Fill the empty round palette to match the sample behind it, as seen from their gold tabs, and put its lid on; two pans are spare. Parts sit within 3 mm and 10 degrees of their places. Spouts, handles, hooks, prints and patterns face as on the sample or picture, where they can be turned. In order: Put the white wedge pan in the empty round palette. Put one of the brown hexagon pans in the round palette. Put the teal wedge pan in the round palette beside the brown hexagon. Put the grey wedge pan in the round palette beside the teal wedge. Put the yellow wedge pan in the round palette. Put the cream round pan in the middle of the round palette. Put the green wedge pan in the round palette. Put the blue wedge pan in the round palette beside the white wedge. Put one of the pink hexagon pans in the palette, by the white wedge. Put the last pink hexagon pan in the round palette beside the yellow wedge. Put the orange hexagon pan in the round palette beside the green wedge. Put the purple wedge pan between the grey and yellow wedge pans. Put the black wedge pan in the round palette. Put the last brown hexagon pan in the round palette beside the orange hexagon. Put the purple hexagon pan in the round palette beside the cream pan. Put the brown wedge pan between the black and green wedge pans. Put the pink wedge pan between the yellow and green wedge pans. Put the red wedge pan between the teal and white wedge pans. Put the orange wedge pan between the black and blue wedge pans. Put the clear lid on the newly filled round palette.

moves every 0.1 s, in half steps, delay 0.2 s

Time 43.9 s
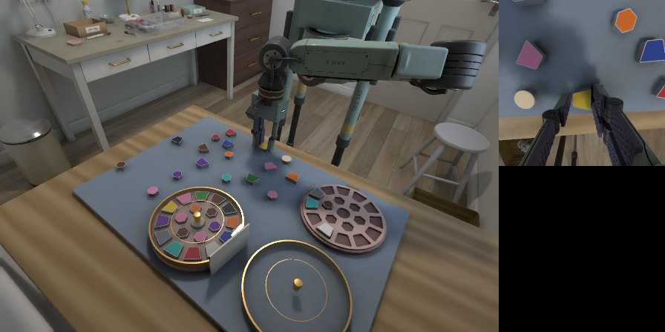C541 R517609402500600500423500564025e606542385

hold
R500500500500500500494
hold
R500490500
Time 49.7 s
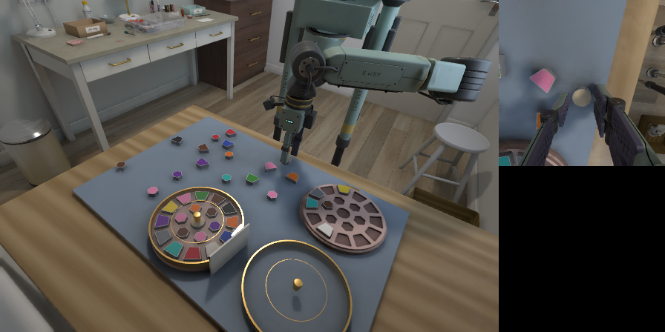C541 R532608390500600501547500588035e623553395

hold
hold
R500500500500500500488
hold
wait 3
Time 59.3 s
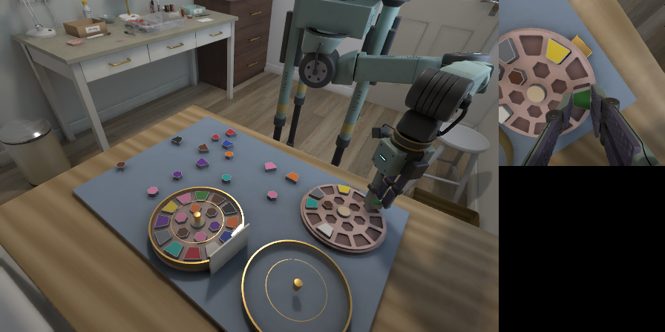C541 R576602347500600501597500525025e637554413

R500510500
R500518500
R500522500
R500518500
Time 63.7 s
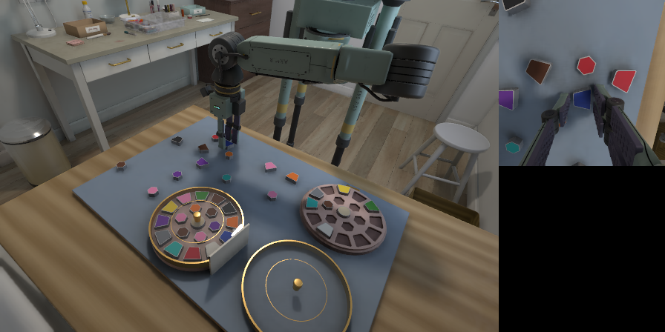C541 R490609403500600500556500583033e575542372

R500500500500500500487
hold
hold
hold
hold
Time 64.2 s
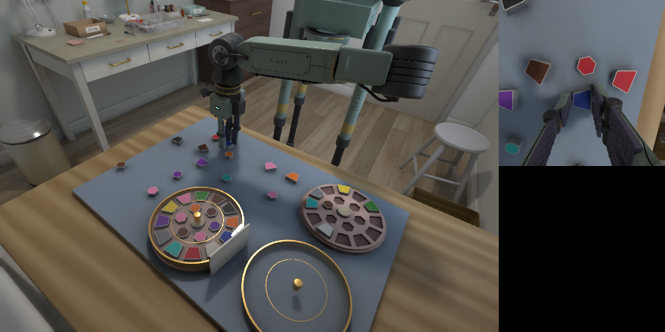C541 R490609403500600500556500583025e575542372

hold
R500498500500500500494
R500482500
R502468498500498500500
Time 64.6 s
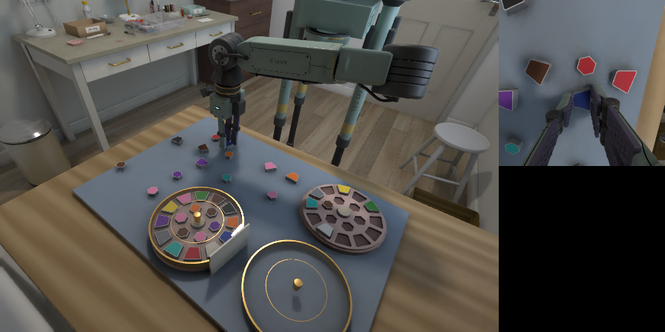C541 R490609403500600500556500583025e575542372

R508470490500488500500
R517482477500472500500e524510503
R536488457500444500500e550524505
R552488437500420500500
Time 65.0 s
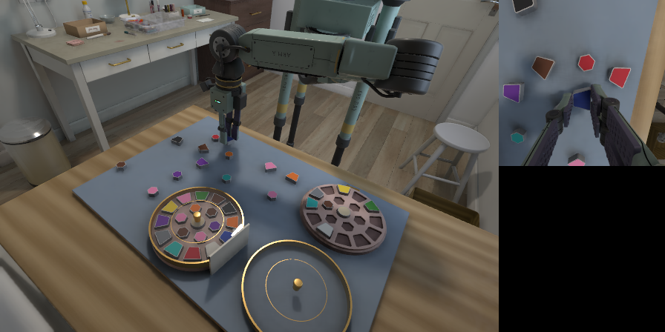C541 R491604403500600500553500585025e577540373

R560488429500408498500
R562490427500406498500
R563494425500404500500e568510529
R563494425498404500500e562516525
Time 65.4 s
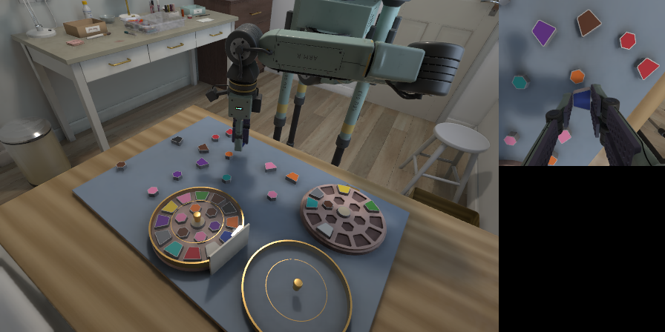C541 R501602391500600500503500600025e590541377

R561494425498404498500e551496531
R563494423500402498500e545480538
R563494425500402500500e543498530
R561496427498406500500e537514520
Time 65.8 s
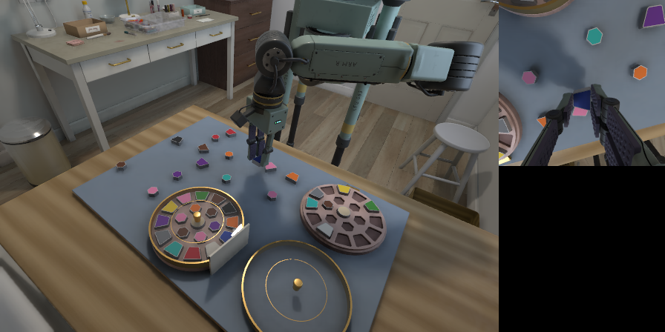C541 R514600374500600500436500577025e604542384

R563498425498404498500e530504521
R562500427500406498500
R563500425500404500500
R561500427498404500500e516502514
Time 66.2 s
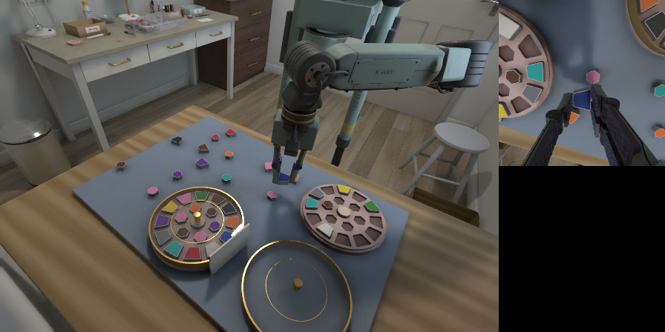C541 R528599358500600500401500514025e612542389

R561502425498404500500e512518502
R563504425500404498500e508510502
R561506427498406498500e502496502
R555510434498414500500
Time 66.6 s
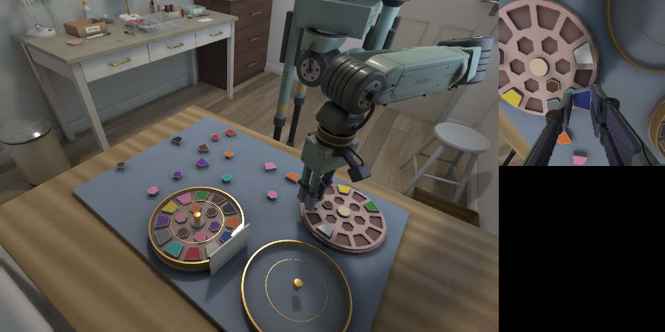C541 R541600341499600501417500444025e616542392

R541512450498436500500
R525512470498460500500
R511508486498480498500
R503502497
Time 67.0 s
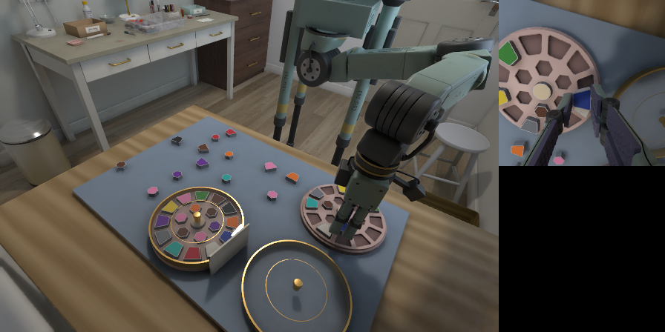C541 R554602326500600500468500405025e616542392

hold
hold
R498508500
R498518502
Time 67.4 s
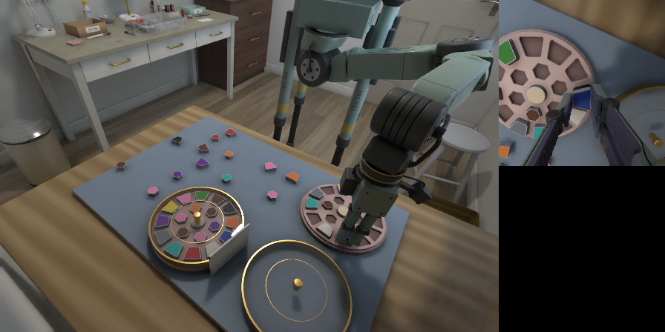C541 R554602325500600500473500404025e616542392

R498522502
R500520500
hold
R500506500
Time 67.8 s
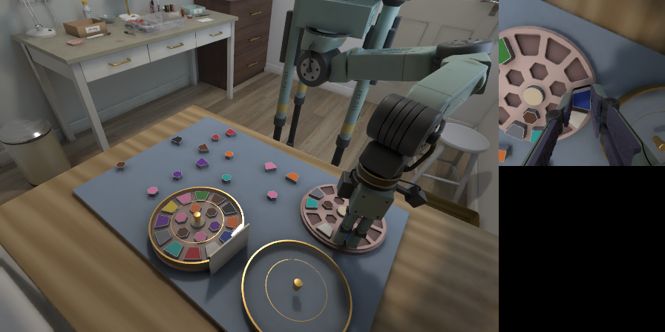C541 R554606326500600500473500404025e616543392

hold
hold
R500500500500500500510
R500500500500500500504
hold
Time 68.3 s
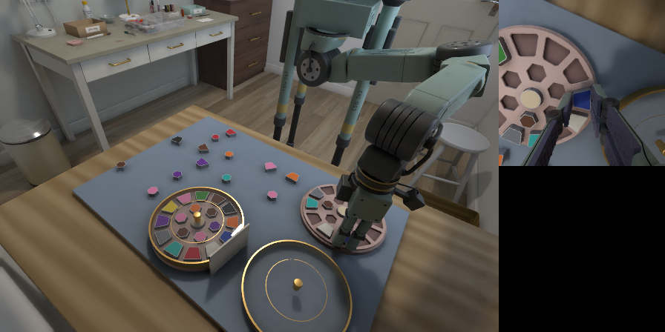C541 R554607326500600500473500404025e616544392

hold
R500492500
R500480500
R491474502500502500500
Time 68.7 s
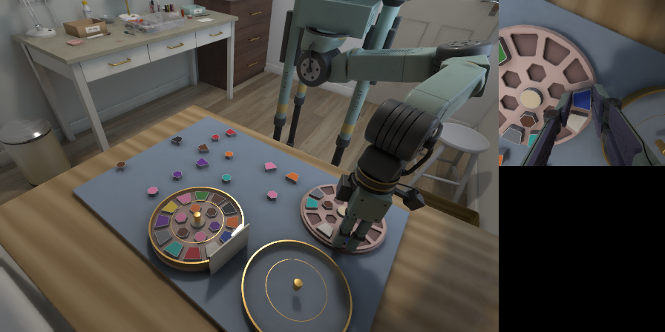C541 R554607326500600500473500404029e616544392

R478478506500506500500
R452484512500512500500
R420484520500518500500
R397482525500522500500
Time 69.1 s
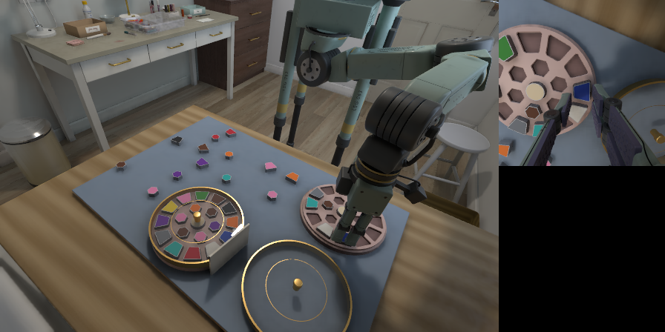C541 R551602326500600500470500405029e613541390

R386482529500526500500
R383486530500526500500
R387488529500526500500
R386486529502526502500
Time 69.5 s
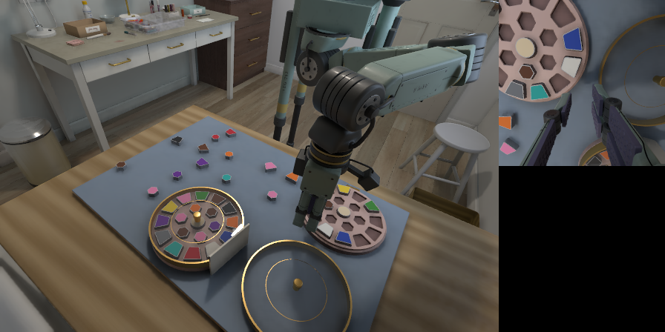C541 R531599332500600500456500410029e604539385

R386488529502526502500
R386490529500526500500e417506468
R383490530500526500500
R386494529500526502500
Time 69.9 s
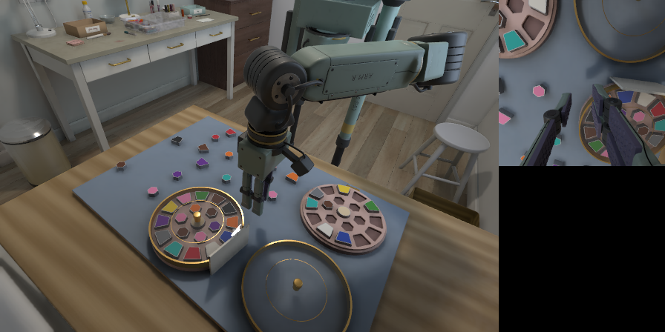C541 R503596339500600500437501422029e583538376

R384498528500526502500
R386508529500526502500
R386518529500526502500
R390526528498524502500
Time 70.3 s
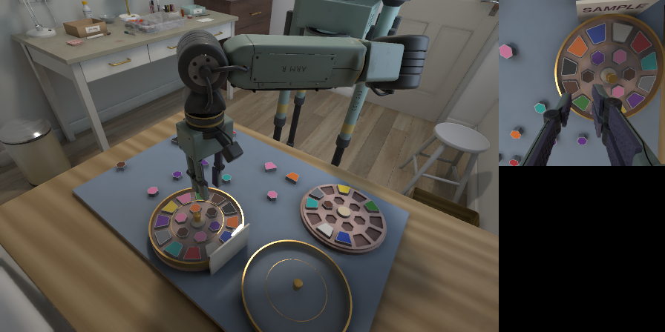C541 R481594345500600501425501434029e567539372

R396534527498524500500
R420536520500518500500
R455536511500510502500
R483526503
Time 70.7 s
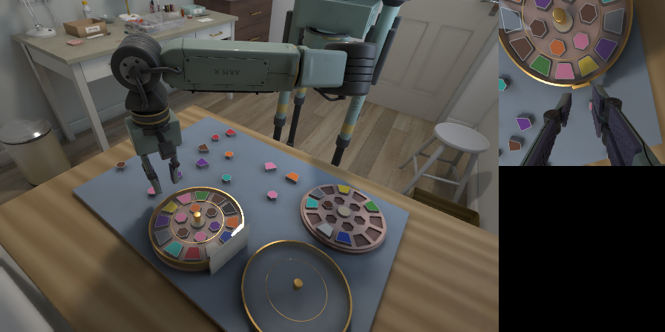C541 R457600351501600500414501450029e545543372

hold
R500502500
hold
hold
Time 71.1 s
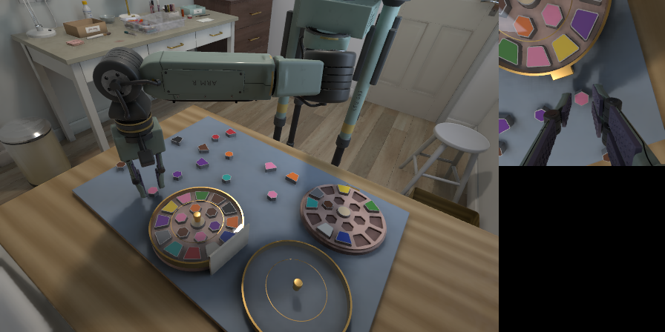C541 R451605353500600500411500454029e539546372

hold
R500508500
R500518500
R500522500
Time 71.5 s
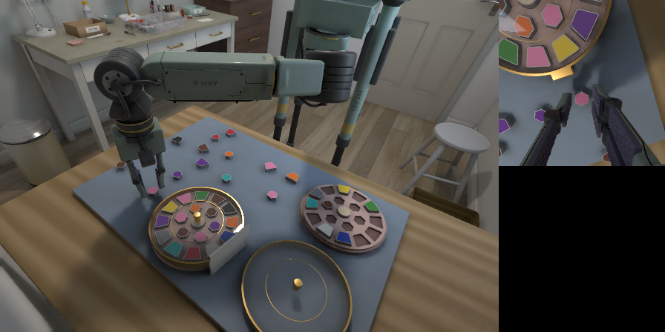C541 R451605353500600500412500453029e539546372

R500518500
R500510498
hold
hold
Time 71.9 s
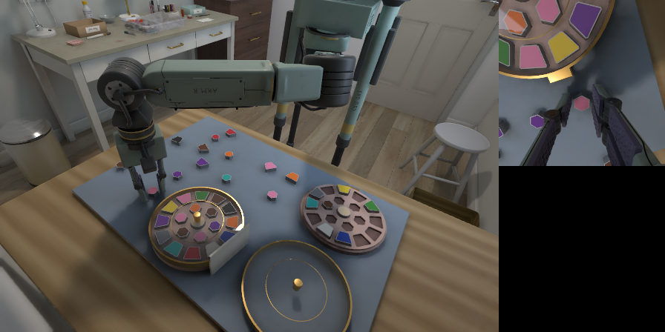C541 R451609353500600500412500453029e540548371

hold
R500500500500502500488
hold
R500500502500500500500
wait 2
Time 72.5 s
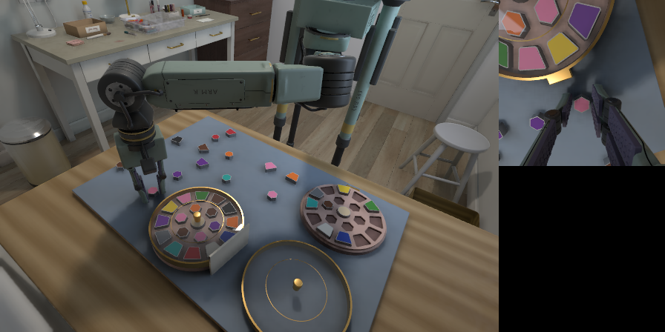C541 R451609353500600500411500454022e540548371

hold
R500500498500500500494
hold
R500490500
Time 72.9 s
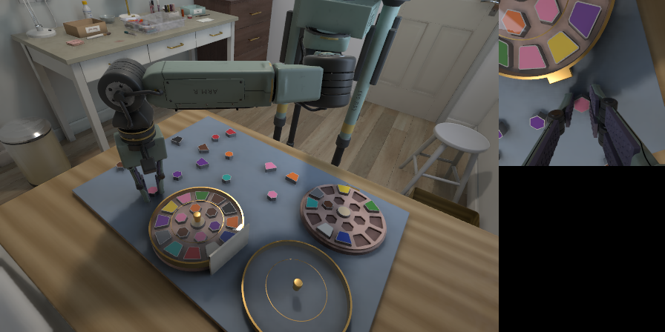C541 R451609353500600500411500454021e540548371

R500474500
R502460500
R504460501
R529462496500508500500
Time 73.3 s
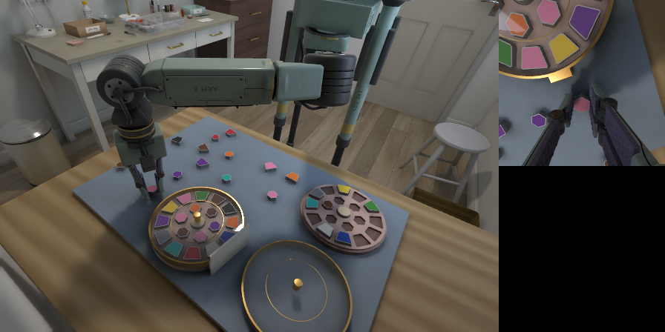C541 R451606353500600500411500454021e540546372

R570458488500522500500
R604466483500530500500
R621482481502536498500e613498496
R629494480502538498500e620506501
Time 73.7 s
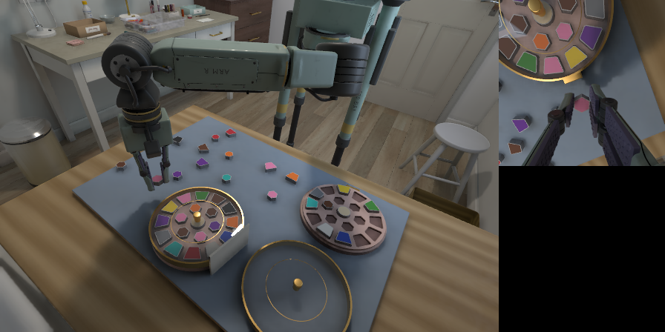C541 R458598352500600499408499461021e547542372

R631500481502538498500e619508509
R633500481500538498500e615510516
R631500479500540498500
R631502479500540498500
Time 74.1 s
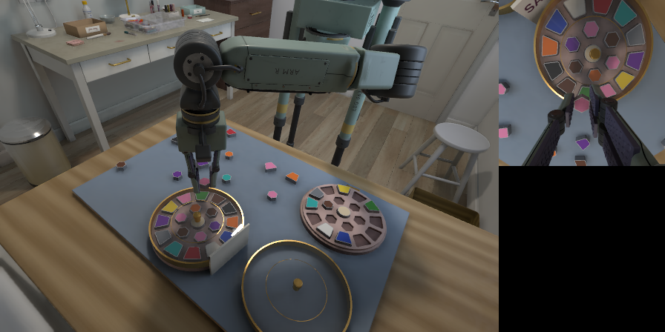C541 R485595347499600500401499487021e572542372

R631504481500538498500
R629506480502538498500
R631510481502538498500
R627514480500536500500
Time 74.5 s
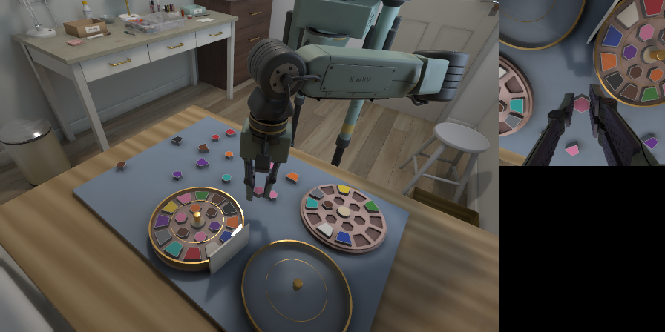C541 R514595342500600499401500516021e597545378

R623520481500536500500
R595524485500530498500
R564526489500520498500
R530520494500510498500
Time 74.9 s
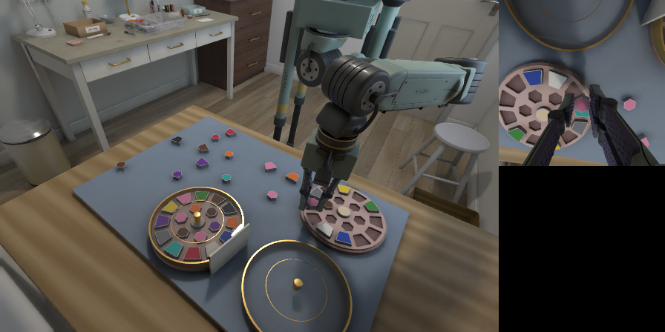C541 R544599338499600500411499545021e618553390

R509510498
hold
R500500500
hold
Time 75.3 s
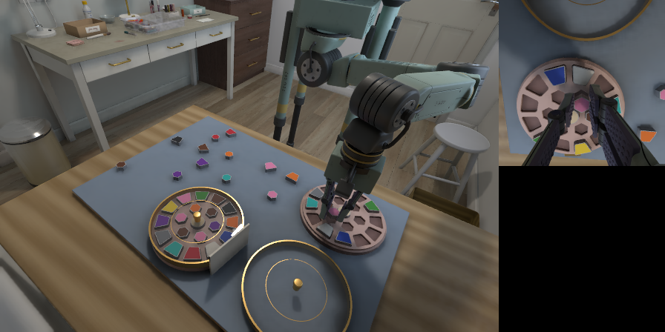C541 R550602336500600500414500551021e620554392

R500504500
R500514500
R500520500
R500520500
R500514500
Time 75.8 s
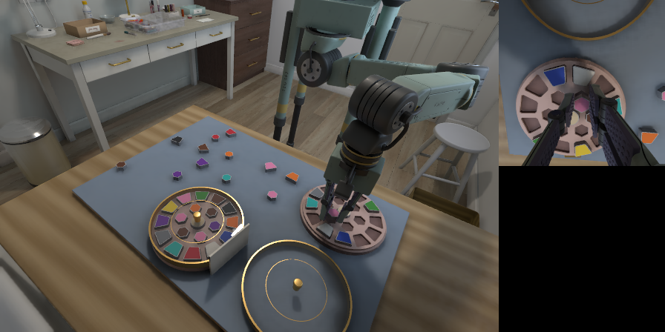C541 R550604336500600500414500551021e620555392

R500510500
hold
hold
R502502500
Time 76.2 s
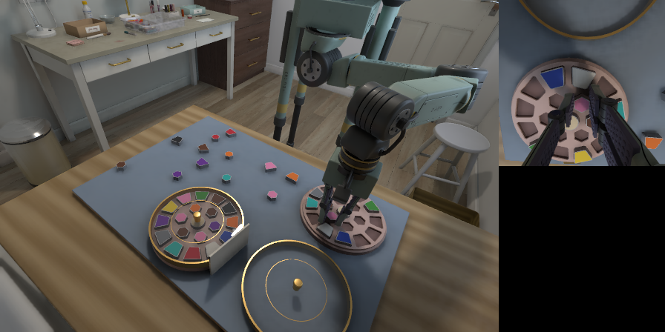C541 R550606337500600500414500551021e621556392

R502496500
hold
hold
R500504500
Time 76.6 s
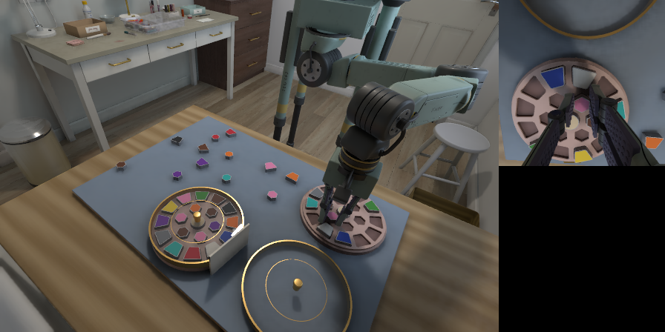C541 R550606337500600500414500551021e621556392

R500508500
R500508500
hold
hold
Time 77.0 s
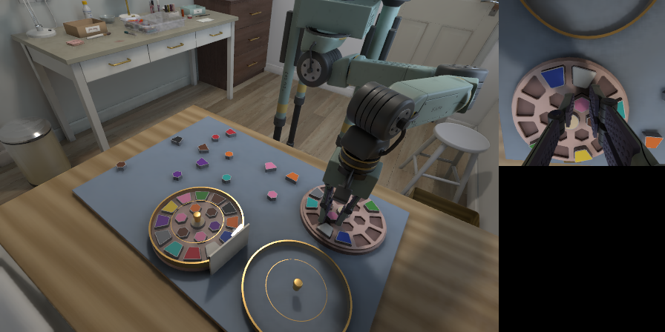C541 R550606337500600500414500551021e621556392

hold
R500500498500500500510
R500500498500500500503
R500494500
R500480502
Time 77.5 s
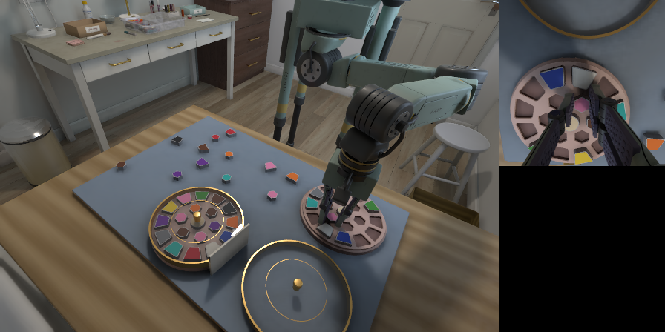C541 R550607336500600500414500551022e621556392

R492472507498498500500
R479478514500496500500e493494494
R453488531500492500500
R422494551500486500500
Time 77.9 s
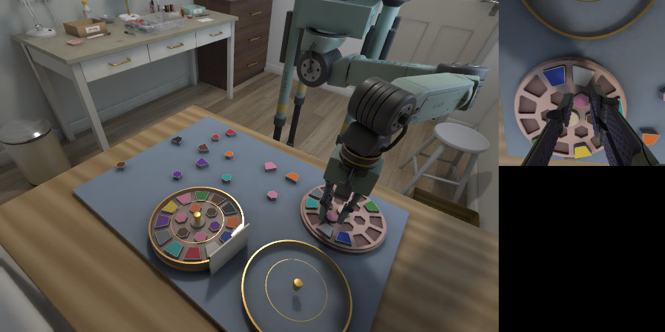C541 R550603337500600500414500551024e620554392

R400498565500482500500
R393508571500480500500
R414516559500484500500
R445518539502490500500
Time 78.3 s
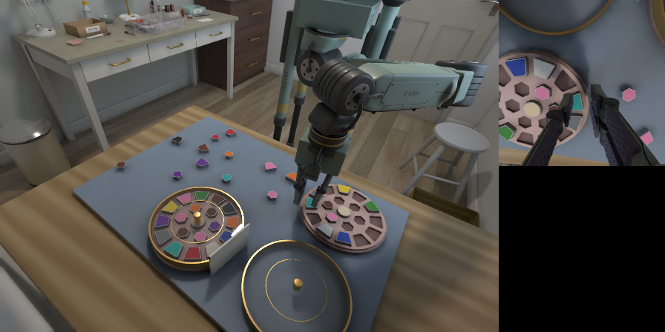C541 R531602349500600500409500540024e612551386

R469514520502494502500
R489506506
hold
R500500500
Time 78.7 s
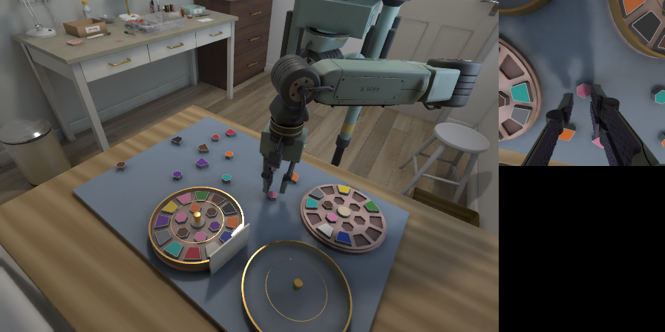C541 R521605357500600500406500534024e607550383

hold
R500506500500500500505
R500514500
R500520500
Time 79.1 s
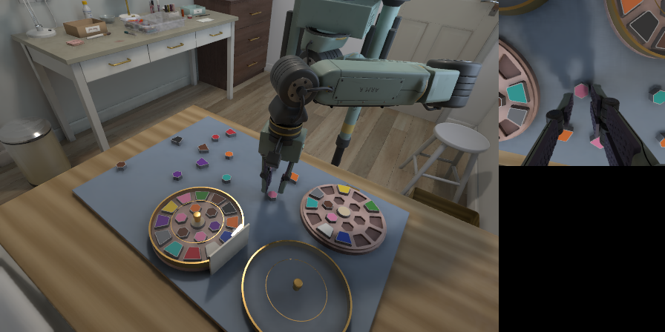C541 R521605357500600500406500534024e607550383

R502520500
R502514498
hold
R500500500
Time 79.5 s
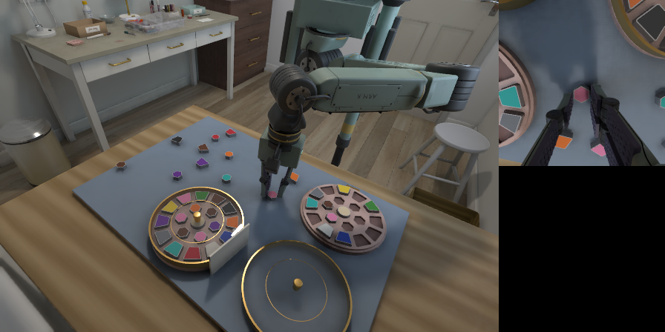C541 R521609357500600500406500534026e607552382

hold
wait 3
R500500500500500500487
hold
hold
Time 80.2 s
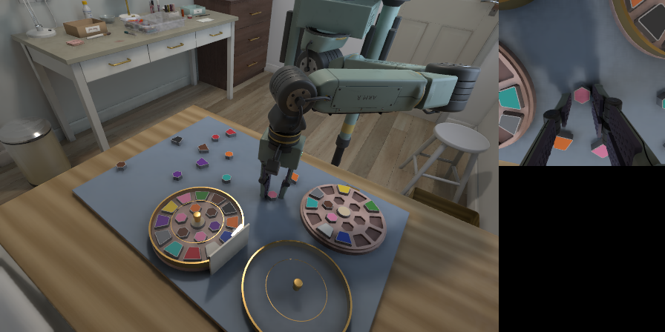C541 R521609357500600500406500534028e608552382

hold
hold
hold
R500490500500500500494
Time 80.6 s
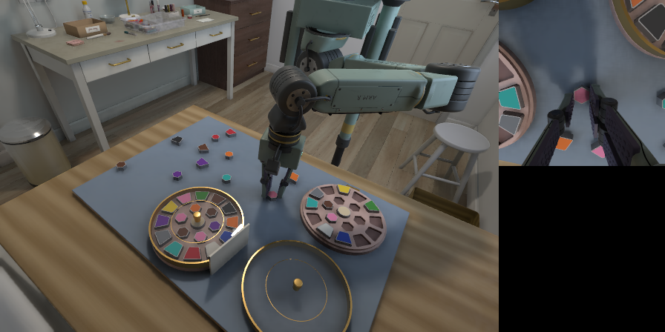C541 R521609357500600500406500534021e608552382

R500474500
R506466499
R517472497500502500500
R540476496500506500500
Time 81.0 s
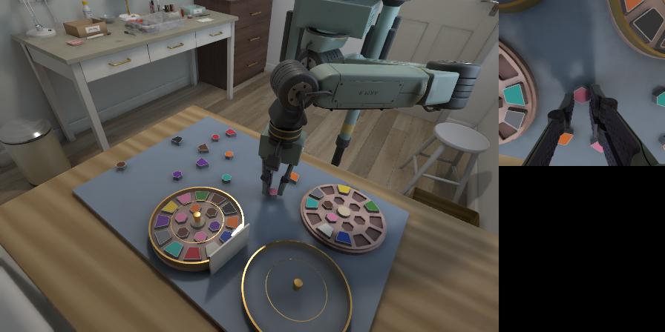C541 R521606357500600500406500534021e607551383

R569474494500510500500e548508535
R591478493502512500500e563514548
R604490491502514500500
R606502492500516498500
